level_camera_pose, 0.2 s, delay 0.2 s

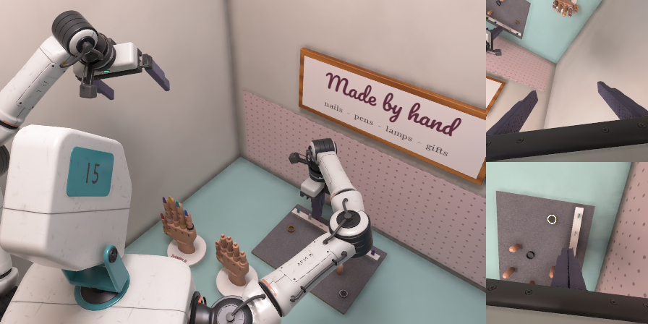R 167 1037 876, 0 100 1, 65 -1 76, 1. L -280 551 862, 15 82 55, -99 15 4, 128. Base. Camera 1930, -4 68 73, 100 6 0
R542759469500600501565499576001 L430638466515582555401515504128 B500500500

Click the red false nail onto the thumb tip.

R523740460500600500565500576000
